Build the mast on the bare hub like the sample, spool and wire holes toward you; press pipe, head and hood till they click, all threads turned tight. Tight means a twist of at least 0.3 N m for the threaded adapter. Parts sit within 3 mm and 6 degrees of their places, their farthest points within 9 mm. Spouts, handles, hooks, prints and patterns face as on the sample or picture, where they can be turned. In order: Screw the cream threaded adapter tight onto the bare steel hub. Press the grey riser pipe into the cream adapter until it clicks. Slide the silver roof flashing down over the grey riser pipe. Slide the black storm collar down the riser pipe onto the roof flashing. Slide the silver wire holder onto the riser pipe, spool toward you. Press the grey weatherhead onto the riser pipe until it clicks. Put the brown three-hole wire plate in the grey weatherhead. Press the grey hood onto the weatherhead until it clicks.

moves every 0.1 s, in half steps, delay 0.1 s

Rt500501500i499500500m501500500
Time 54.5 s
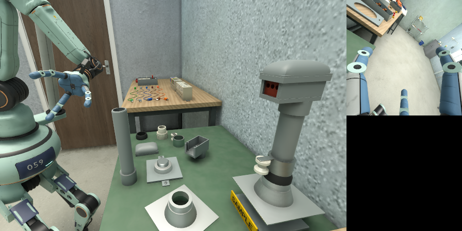C521 R413532363502529404402481492142t500418647i571541647m429541647e362444400

R506502506t500512500i490494500m510494500
R515506518502498499500
R528512533509496495500t500511499i491495499m509495499
R539518546518494490500t500507499i491495499m509495499
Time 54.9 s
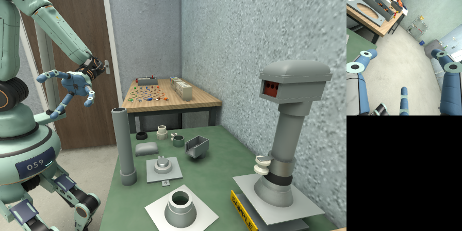C521 R415533366504531405402482491126t500429647i561535647m439535647e363445401

R544520555523490486500t500506500i490495500m510495500
R546520556527488485500t500505500i490494500m510494500
R545520552530488483500t500506500i489494500m511494500
R545520552532488483500t500507500i490494500m510494500
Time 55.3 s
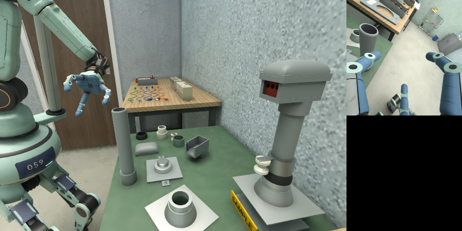C521 R425538378514546412402495482104t500437647i551529647m449529647e364445403

R545520552532488483500t500508500i490494500m510494500
R545522552533488485500t500508500i496497500m504497500
R546522554533488487500t500508500i496497500m504497500
R546522554533488487500t500509500m502499500
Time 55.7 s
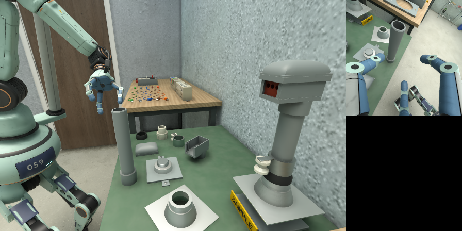C521 R437543392529565430405514474082t500447646i541523647m459523647e362444403

R546524556533488487500t500498500i497499500m503499500
R549526559535490490500t500509499i485492497m515491497
R555528562535490492500t500504500i499500500m501500500
R558530565537490496500t500513498i488493497m512493497
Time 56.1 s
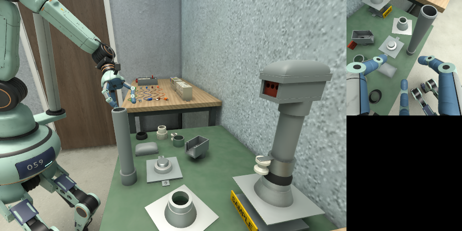C521 R447549404538576448408527472067t500453646i533519646m467519646e363445403

R558532567538492500500t500500501i507504501m493504501
R563536568537494502500
R563540568532494508500t500496501
R561544568530496513500
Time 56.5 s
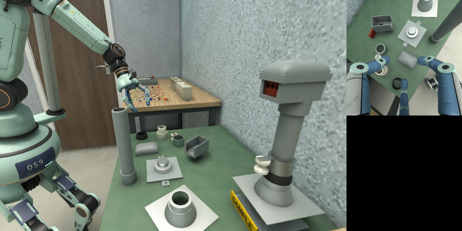C521 R460556419540587472409533476070t500456647i537521646m463521646e370448406

R558550567527498516500
R556558568523498520500
R555562562521500525500
R553568558518500530500
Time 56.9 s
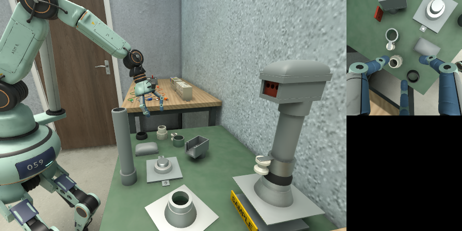C521 R472568435527596489405525480073t500455647i539522646m461522646e386457411

R545564546514500529500
R532556533511500528500
R520542521508500523500
R509528508505500515500
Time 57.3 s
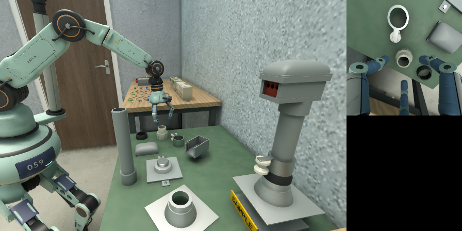C521 R480581444505600498402505482073t500455647i539523646m461522646e403475417

R503516501
R500506500501500502500
hold
hold
hold
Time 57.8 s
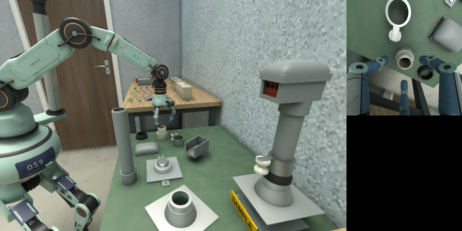C521 R481584445500600500402500482073t500455647i539523646m461522646e407481419

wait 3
R500506500
R498516501500502500500
R497530499
R497540499
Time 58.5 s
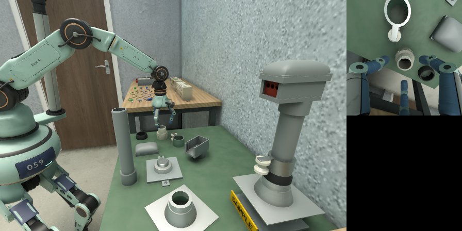C521 R481586445500600500401500483073t500455647i539523646m461522646e407481419

R498548501501500502500
R500548500
R500544500
R500536500t500501500i499499500m501500500
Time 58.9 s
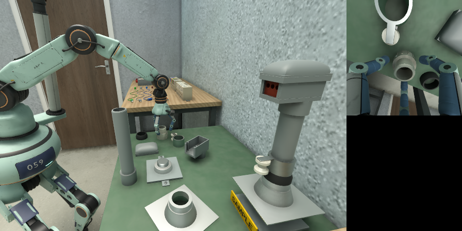C521 R480597445499600500401499483073t500455647i539523646m461522646e410486419

R500526500t500507499i492495499m508495499
R500514500t500501500i499499500m501499500
R500506500t500509498i489493498m511493498
Rt500498501i502501501m498501501
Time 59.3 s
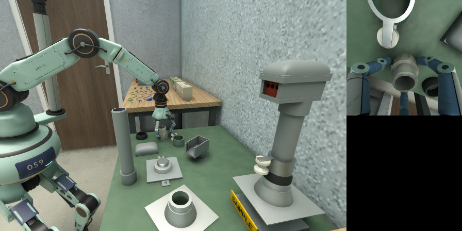C521 R480601445500600500401500483065t500459646i535520646m465520646e412489420

hold
Rt500509501i501501501m499501501
Rt500510498i488494497m512493497
Rt500504500i496498500m504498500
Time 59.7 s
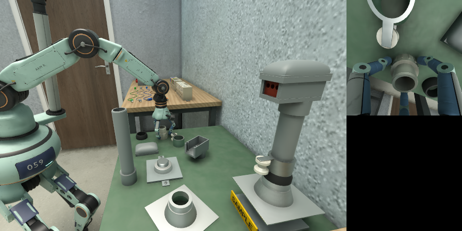C521 R480601445500600500401500483061t500464647i534520647m466520647e412490420

Rt500501500i500500501m501500500
Rt500515496i485491495m516492495
Rt500529489i468482484m532482484
Rt500535482i458476473m541476473
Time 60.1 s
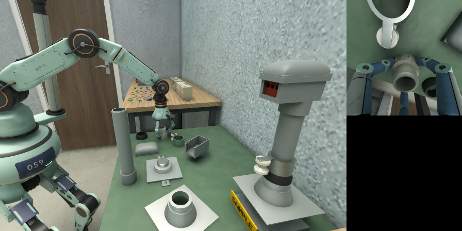C521 R480601445500600500401500483052t500468646i531517646m470518646e412490420

hold
hold
hold
R500486500
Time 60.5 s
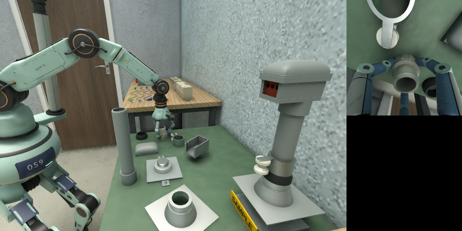C521 R480602445500600500401500483050t500470646i530518646m471518646e412490420

R501470496
R500454475499504498500
R500442449499510498500
R501442428498514501500
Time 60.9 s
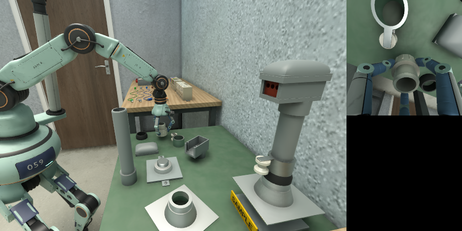C521 R480594441501600500401500485050t500470646i530518646m471518646e410486418

R503450415496518501500
R509458406496520501500
R510468404498520501500
R511478399498522501500
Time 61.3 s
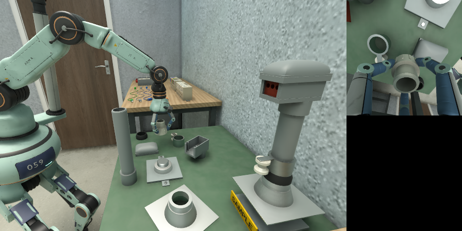C521 R482584422500600498400500499050t500470646i530518646m471518646e407478409

R512488397498522501500
R512494399498520501500
R512500399498520501500
R511508399500520500500
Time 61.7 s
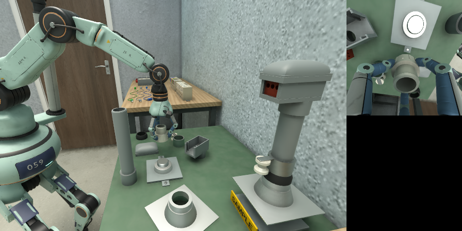C521 R484581400499600498401500515050t500470646i530518646m471518646e406478400

R508514404502520499500
R506526424502518499500
R505532446502516499500t500532484i459477474
R502530470502514499500
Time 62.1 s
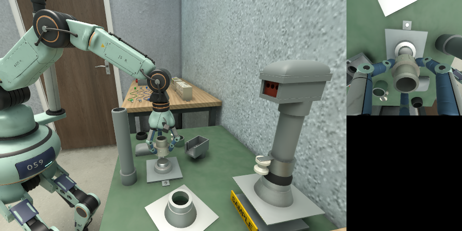C521 R486586381499600500404499529050t500470646i530518646m471518646e408482390

R501520489501510497500
R499510498
R500504500
hold
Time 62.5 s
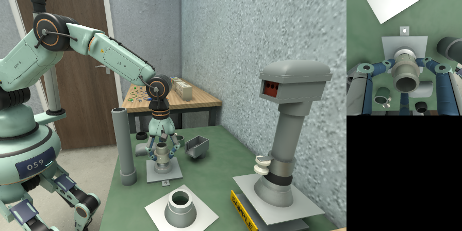C521 R486590378500600500406500535050t500470646i530518646m471518646e410485388

hold
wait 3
R500500500
R502504499501500502500
R501510497
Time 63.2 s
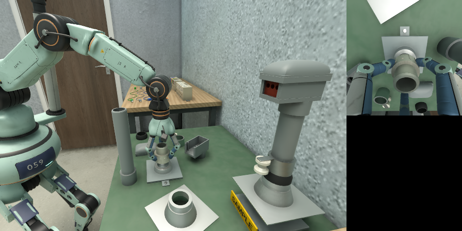C521 R486590378500600501406499535050t500470646i530518646m471518646e410485388

R501512497
R502510499
R500508500
R500510500
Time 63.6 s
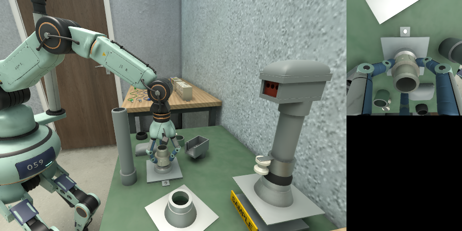C521 R486592378499600501406499535050t500470646i530518646m471518646e411487388

R500510500
R500510500
R500500500
hold
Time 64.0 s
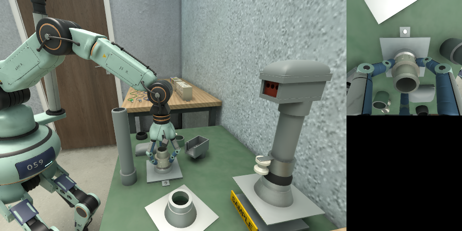C521 R486594378499600501406499535050t500470646i530518646m471518646e411488388

Ri459478473
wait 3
R500502500498528501500
R500502500498558501500
R500502500500582500500
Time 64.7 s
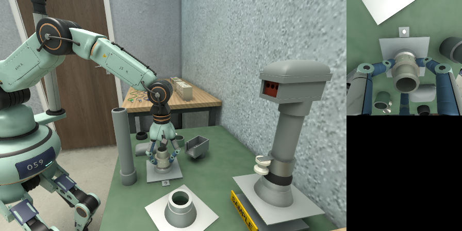C521 R486594378499600500409499542050t500470646i530518646m471518646e411488388

R497502499500600500500
R497502499498608501500
R498502501498608501500
R498502501498608501500
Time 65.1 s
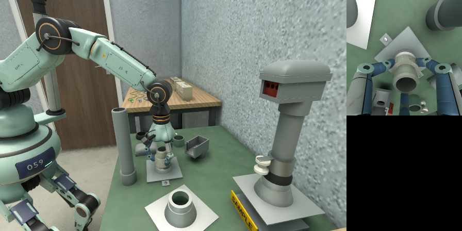C521 R486594377499600500460499591050t500470646i530518646m471518646e411487387

R498502501498610501500
R498502501498608501500
R498502501498610501500
R499502503500608500500
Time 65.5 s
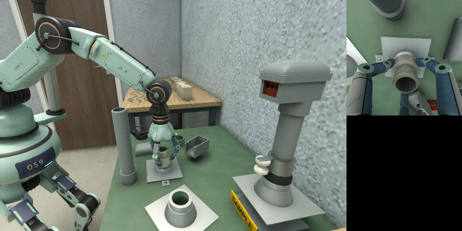C521 R485594377499600500540500592050t500470646i530518646m471518645e411487387

R499502503498610501500
R499502503498610501500
R499502503498610501500
R499502503500612500500
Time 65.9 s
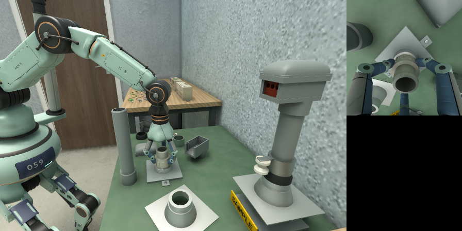C521 R485594378499600500594501534050t500470646i529518646m471518645e411486388

R499502503500608500500
R501502502498610501500
R501502504499608503500
R501502502500610500500
